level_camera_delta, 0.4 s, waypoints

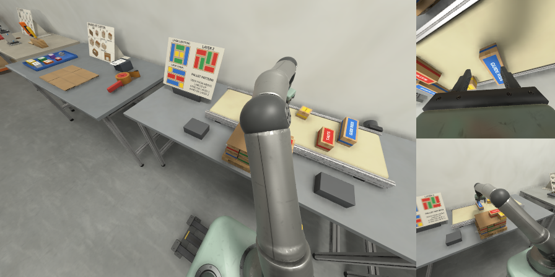R 359 445 583, 31 93 21, -63 3 78, 68. Base. Camera 550, 0 78 63, 100 0 0

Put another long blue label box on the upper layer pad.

R529531566499459505500 B500500500
